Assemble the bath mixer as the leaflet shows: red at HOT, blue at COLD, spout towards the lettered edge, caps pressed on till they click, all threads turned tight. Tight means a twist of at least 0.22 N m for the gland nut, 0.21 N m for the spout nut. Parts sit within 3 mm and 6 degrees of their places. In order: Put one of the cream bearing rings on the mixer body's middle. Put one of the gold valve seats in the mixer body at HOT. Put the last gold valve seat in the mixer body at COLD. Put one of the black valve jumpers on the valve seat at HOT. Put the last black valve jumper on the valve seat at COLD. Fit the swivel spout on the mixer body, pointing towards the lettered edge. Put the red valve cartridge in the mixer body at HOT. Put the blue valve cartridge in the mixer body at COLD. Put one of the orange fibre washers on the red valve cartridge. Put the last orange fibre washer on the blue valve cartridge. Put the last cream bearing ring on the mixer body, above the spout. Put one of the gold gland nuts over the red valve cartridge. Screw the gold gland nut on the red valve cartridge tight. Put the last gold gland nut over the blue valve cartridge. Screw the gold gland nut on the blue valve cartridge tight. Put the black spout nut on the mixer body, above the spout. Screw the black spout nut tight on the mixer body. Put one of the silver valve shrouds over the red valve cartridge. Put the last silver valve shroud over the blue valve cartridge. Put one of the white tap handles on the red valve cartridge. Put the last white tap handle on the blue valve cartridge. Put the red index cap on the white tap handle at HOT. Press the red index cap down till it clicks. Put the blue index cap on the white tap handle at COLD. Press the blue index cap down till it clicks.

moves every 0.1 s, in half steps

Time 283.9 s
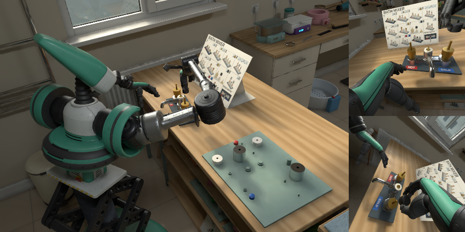C536 R495687567500600499488501599024t515527624i523566625m506565625r490543556l478542551e515646458 L445714588536589472430506429096t515512623i521394624m504394625r487393622l472396602e337713566

R462498602502490498500e481476598
R468520588502490498500e480492586
R477540564502492500500e485506563
R489550535
R498544514504498501500
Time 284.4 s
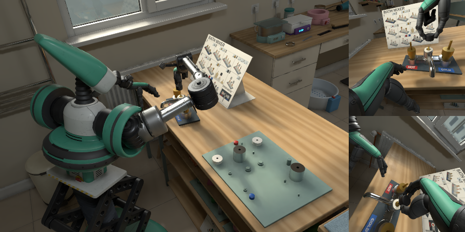C536 R488694584500600499481501598024t514527624i523566625m506565625r490543556l478542551e511644478 L445714589536589472430506429096t515512623i521394624m504394625r487393622l472396602e337713566

R502536502
R500524498
R500512498
hold
R502500500
hold
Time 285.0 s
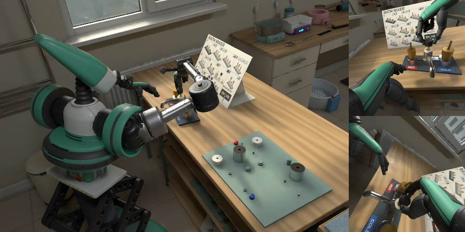C536 R488699584500600501480499598024t514526624i523566625m506565625r490543556l478542551e512647478 L445714588536589472430506429096t515512623i521394624m504394625r487393622l472396602e337713567

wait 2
R500500498
R502504498
R502512498
R502518498t501514497i500495499
R500522498
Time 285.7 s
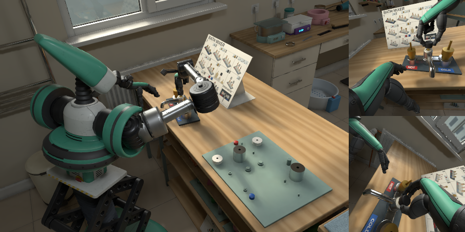C536 R489702583500600501480499598024t515527624i524566625m506565625r490543556l478542551e512648477 L445714588536589472430506429096t515512623i521394624m504394625r487393622l472396602e337713567

R498520500
R498512500
hold
hold
R498500500498534500500t501517495i499493498m500490496
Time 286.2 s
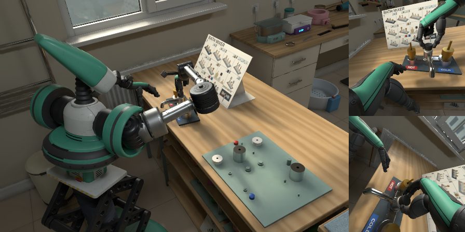C536 R489704583500600500482500598024t515527625i524566625m506565625r490543556l478542551e513649478 L445714588536589472430506429096t515512623i521394624m504394625r487393622l472396602e337713567

R498500500498568500500i499492498e485456508
R498502500498592500500t502519494i499491497m500488495
R498502500500598500500i499491498
R498502500500604498500e465462548
R498502500500604498500
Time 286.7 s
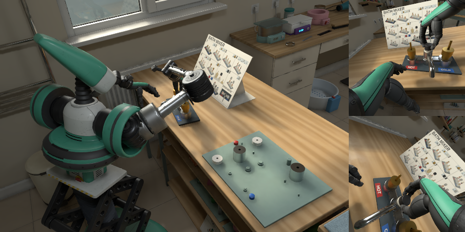C536 R489704584500600501558500581023t514527624i524565625m506565625r490543556l478542551e507639483 L445714588536589472430506429096t515512623i521394624m504394625r487393622l472396602e337713566

R498502500498604498500e448474574
R498502500498604500500
R500502500498606500500e436494582
R500502500498606500500
R500502500498606500500
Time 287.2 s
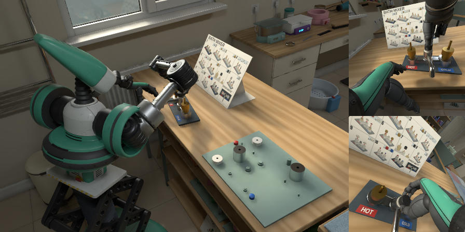C536 R489704584500600501600500506023t515527624i524565625m506565625r490543556l478542551e494636501 L445714588536589472430506429096t515512623i521394624m504394625r487393622l472396602e337713566

R500502500498604500500t503518495i498493498m499489496
R500502502498604500500t501508498i499497499m500495498e436540568
R500502502498602500500t500499500i501500500m501500500
R500502500498546500500i501501500m500501500
R500504500498464500500t501499500i500502500m500501500e517482482
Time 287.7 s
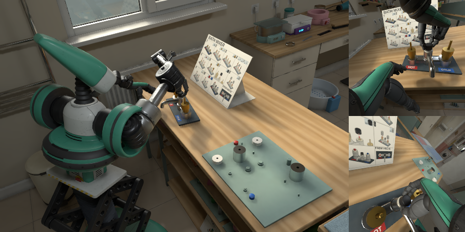C536 R489704584500600500583500445027t514525624i525566625m506567625r490543556l478542551e481645516 L445714589536589472430506429096t515512623i521394624m504394625r487393622l472396602e337713566

R500502498500404500500t501498500i500503500m500502500
R499500496502388500500t500496500i500504500m500503500
R496498497502386502500m500503500e565464424
R498500500500386502500t500499500i500503500r500499502l500499502
R498498500500386500500i499502500r500498506l500499503
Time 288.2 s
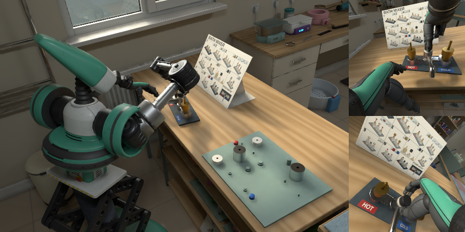C536 R489704584500600500593500537034t514521624i524571625m506571625r490542557l478541552e495636499 L445714588536589472430506429096t515512623i521394624m504394625r487393622l472396602e337713566

R498498498502386500500r500499504l501497504e564506414
R498498498502386502500r500497504l501499505
R500498498502386502500r500498504l500500503
R502500498502392502500l500500503e543538439
R504498501502402500500
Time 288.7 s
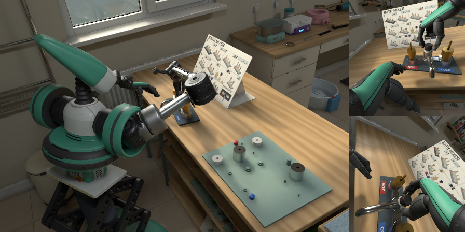C536 R488704583501600500523500597034t514522624i524572625m506571625r490539564l478539558e509641481 L445714588536589472430506429096t515512623i521394624m504394625r487393622l472396602e337713566

R504498501502408500500r500501502
R502498500502410502500l500500501
R504498503500410502500e515582506
R504500503500404502500e504594531
R504504501498394502500
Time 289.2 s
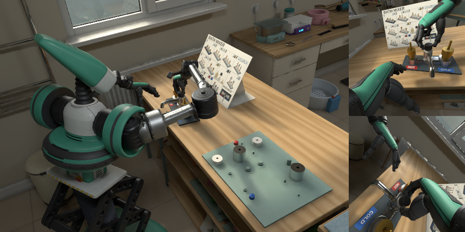C536 R489704584501600500445501584034t514522624i524572625m506571625r490540566l478539559e513657481 L445714588536589472430506429096t515512623i521394624m504394625r487393622l472396602e337713566

R502500500500388502500
R500502500500386502500t501501500i500499500m500499500
R500502500500388502500t501505500i500495500m500495500
R500502502498394500500
R498500500498416500500t500505500i500495500m500495500
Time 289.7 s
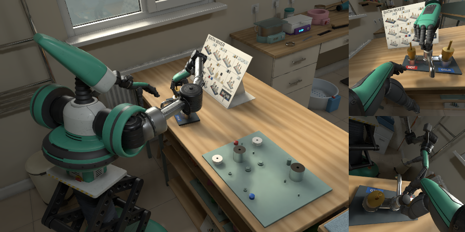C536 R489704584500600501400500505027t515526624i524569626m506568626r490540566l478539559e500664503 L445714588536589472430506429096t515512623i521394624m504394625r487393622l472396602e337713566

R498500498498454500500t500504500i500500499m500501500
R500498498498484500500t500503499i500498499m500499499
Rt500510497i499496499m500495498r500500499l501500499
Rt501516496i499491499m500491497r500500497l501500497
R500500500500504498500t501517495i499490498m500490497
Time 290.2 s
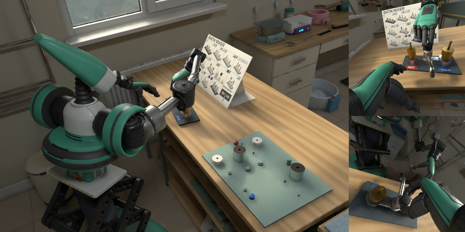C536 R489704584500600500400500492024t516528624i524567625m507567625r490540564l479539557e493663510 L445714588536589472430506429096t515512623i521394624m504394625r487393622l472396602e337713566

R500500500500536498500r500500497e544500456
R500500498500574500500t500517495m499490497r500500497l501501498
R500498498500602500500t500518495l501501498
R500498498500612500500r500500497l500500498e574494389
R498498500502614500500r500500497l500500498
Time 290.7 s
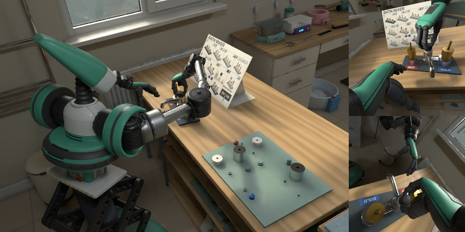C536 R489704583501600499419502559023t515528624i524566625m506566625r490540560l479540554e508663492 L445714588536589472430506429096t515512623i521394624m504394625r487393622l472396602e337713566

R498498500502612502500
R498498500504608503500r500501498l500501498e525466433
R498498500502600500500
R496498499502596500500
R496500499500598502500t502518495r499501499l500501499e494458499
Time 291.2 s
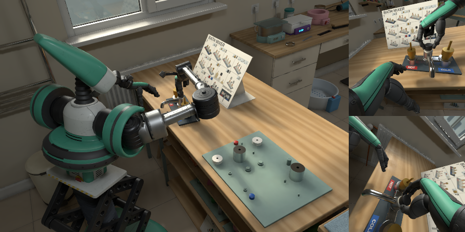C536 R489704583501600500494500600023t514528624i524565625m506566626r491541557l479541552e514655478 L445714588536589472430506429096t515512623i521394624m504394625r487393622l472396602e337713566

R498500500500600502500
R498500502498606500500
R498500502498610500500t504518495r500502499e467470562
R498500502498614500500
R500500502498616498500
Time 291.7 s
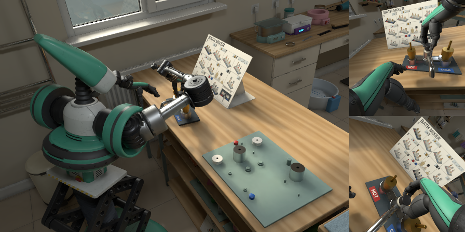C536 R489704584499600501576500565023t514528624i524565625m506566626r490543556l478542551e508647488 L445714588536589472430506429096t515512623i521394624m504394625r487393622l472396602e337713566

R500500502498618498500e439492591
R500500502498618500500
R500500502498616500500e428508587
R500502500496616499500t503515496i499494498m500493497e420506582
R502502500496616499500t501506499i500498500m500497499e417512576
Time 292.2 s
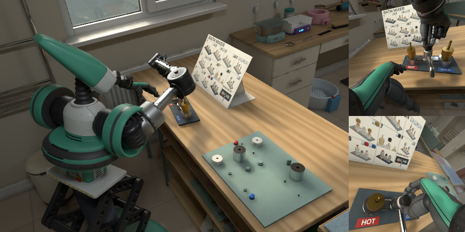C536 R489704584501600501596500471023t514527624i524565625m506566625r490543556l478542551e492647508 L445714588536589472430506429096t515512623i521394624m504394625r487393622l472396602e337713566

R502500502498606500500t501500500i500501500m500501500
R500500500498536502500t501499500i500502500m500501500
R498502498498454502500t501498500i500503500m500501500e526480475
R497500495500400502500t500497500i500503500m500501500
R497498495500388500500t500496500i500504500m500504500
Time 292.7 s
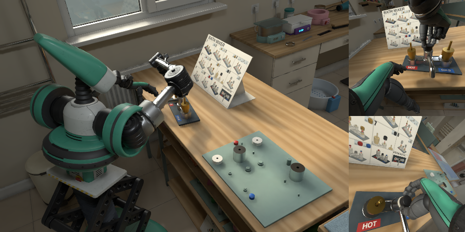C536 R489704584500600501598500482030t515523625i524568625m506569626r490543556l478542551e490646510 L445714588536589472430506429096t515512623i521394624m504394625r487393622l472396602e337713566

R497500495500386500500t500497500m500503500e569476423
R498498498500386502500m500502500r500499501l500500501
R498500498500384502500r500498504
R498498498500384502500t500501500r500499503l501498505e561508411
R498498498500386500500i500501501r500499506l500499503
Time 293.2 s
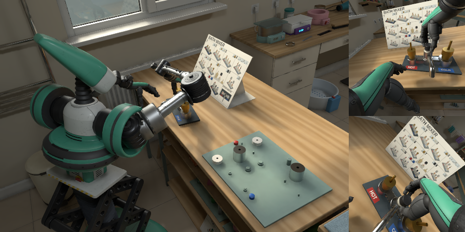C536 R489704584500600500568500573034t514522625i524570625m506571626r490541559l479540554e506644490 L445714588536589472430506429096t515512623i521394624m504394625r487393622l472396602e337713566

R498498498502388500500r500499505l501498505
R500500498502394502500i500501500r500500504l500499504
R502498500502400502500r500500502l501499504e521528463
R504498501502404502500r500500502l500500502
R504498501502406502500
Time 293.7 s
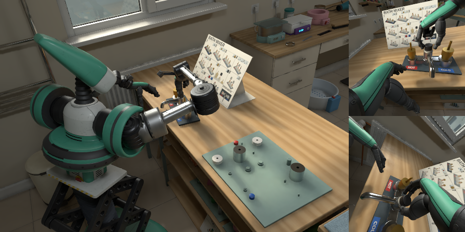C536 R489704583501600500487500599034t515522625i524572625m506571626r490541565l479539559e513650478 L445714588536589472430506429096t515512623i521394624m504394625r487393622l472396602e337713566

R504500503500404502500e504568519
R504500503500396502500e492576543
R502502500500390502500
R502500500500386502500
R500500500500386502500t500504500i500497500m500496500
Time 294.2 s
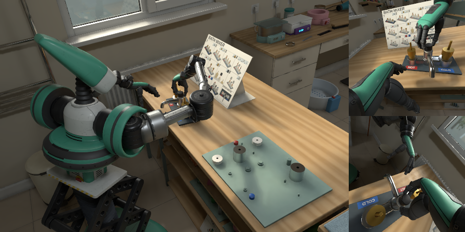C536 R489704583501600501413500549034t515523625i524572625m506571626r490541565l478539559e510664489 L445714588536589472430506429096t515512623i521394624m504394625r487393622l472396602e337713567

R498500502498392502500t500506500i500495500m500494500
R498500502498400500500m500494500
R498500500498430500500t500505500i500495500m500499499
R498498498498466500500t500502499i499498499m500498499
Rt501510497i499496499m500496498r500500499l501500499
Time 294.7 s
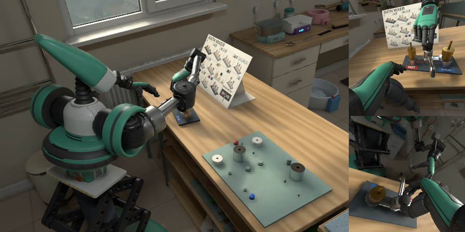C536 R489704584500600501400500492025t515527625i524568625m506566625r490541565l478539559e494664510 L445714589536589472430506429096t515512623i521394624m504394625r487393622l472396602e337713567

Rt502517495i499492498m500492497r500500497l501500497
Rt502519495i499491498m500491497
R500498498498516498500i499490498r500500497l501500497e519494482
R500498498500552498500m500491497r500500497l501500498
R501498496500586500500l500500498
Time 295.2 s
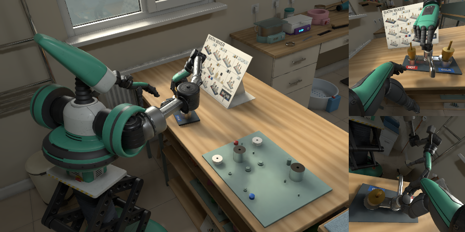C536 R489705584501600500401501514022t514529624i524567626m506565625r490540561l479539555e498664506 L445714589536589472430506429096t515512623i521394624m504394625r487393622l472396602e337713566

R501498496502606502500r500500497l500500498e582506390
R498498498502614502500
R498498498502614500500r500501497l500501498
R496498497502612500500e535472422
R496498497502606502500
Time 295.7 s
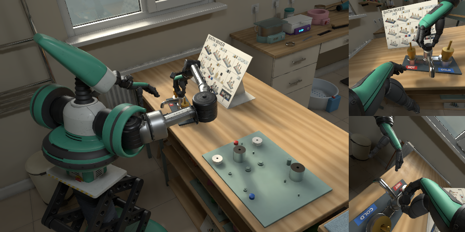C536 R489705583501600500453501588022t513529624i524567626m506565625r490541557l479540553e513662482 L445714588536589472430506429096t515512623i521394624m504394625r487393622l472396602e337713566

R496498499502602502500t504518494r499501499l500501499
R496498499500600502500
R494498499500600500500e495480509
R494498501500604500500t505518494r500501499l500501499
R496498501500608500500
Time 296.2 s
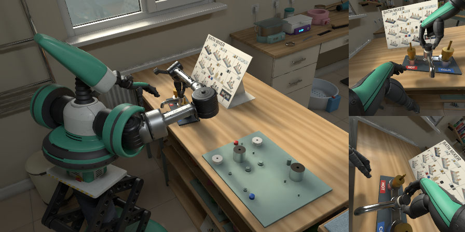C536 R489705583499600500538500593022t513529624i524567626m506565625r490542556l478542551e513656480 L445714588536589472430506429096t515512623i521394624m504394625r487393622l472396602e337713566

R496498501500614498500
R497500504500616498500e456484583
R497500504498616498500e443474589
R497500504498616500500
R499500504498616498500e429496589
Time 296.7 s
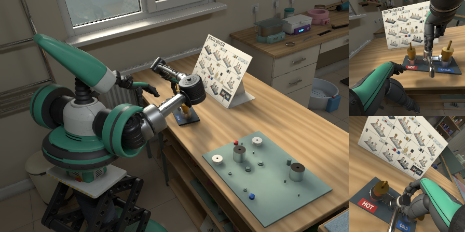C536 R489705583499600500598501520022t513528624i524566625m506565625r490543556l478542551e502651498 L445714588536589472430506429096t515512623i521394624m504394625r487393622l472396602e337713566

R499500504498616498500t506519495i499492497m500493498e420488584
R501500504498616498500t503511498i499495499m500496499e413482577
R502500502498618500500t500501500i500499500m500499500e410492570
R502500502500578500500t500499500i500501501m500501500
R502500502500494498500t501499500i500502500m500502500e496484497
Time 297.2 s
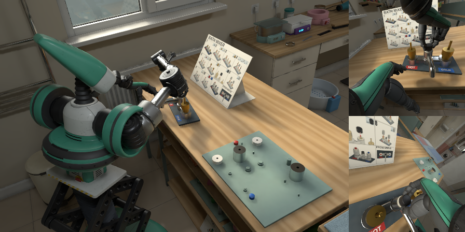C536 R488705584500600500582500443026t512526624i524567626m506566625r490543556l478542551e484650515 L445714589536589472430506429096t515512623i521394624m504394625r487393622l472396602e337713566

R500500500500422500500t501498500i500503500m500502500e544466458
R498498498502390500500t501498500i500503500m500502500
R498498498502386500500t500497499i500504500m500503499
R498498500500386500500
R498498500500386500500
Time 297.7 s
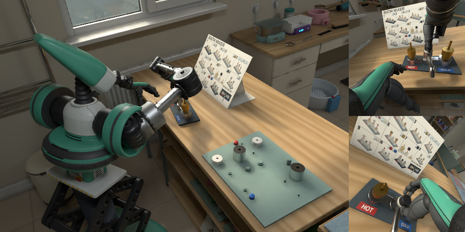C536 R489705584501600499595500531033t513523624i524572626m506571625r490543556l478542551e498644501 L445714588536589472430506429096t515512623i521394624m504394625r487393622l472396602e337713566

R498498498502386502500t501499501r500500503l501498502
R498496498502386502500m500500501r500499504l500499503e556512413
R500498498502386502500t502500501i500499500r500498507l501498506
R500498500502390500500r500499504l500500504
R502498500502396502500r500501503l500500502
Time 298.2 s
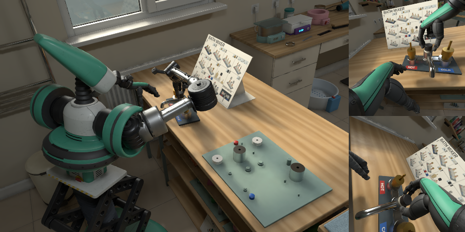C536 R488705583501600499528500596034t515522625i524571626m506571626r490541563l478540557e511648481 L445714588536589472430506429096t515512623i521394624m504394625r487393622l472396602e337713566

R504498501502402502500r500500502l500500502e516528472
R504498501502406502500r500500502
R504498503502406502500e505550505
R504500503502402502500r500499501l500500501e498568530
R504502503500394502500r500499501
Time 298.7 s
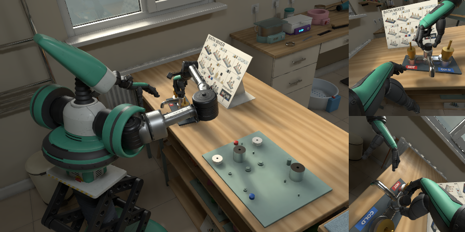C536 R489705583501600500447500585034t515522625i524571626m506571626r490541565l478540559e513659480 L445714588536589472430506429096t515512623i521394624m504394625r487393622l472396602e337713566

R502500500500388502500
R500500500500384502500t500502500i500498500m500499500r500500501l501499501
R500500500500388500500t500506500i500494500m500494500
R498500502498392500500t500506500
R498500500498412500500t500506500i500499500m500497500
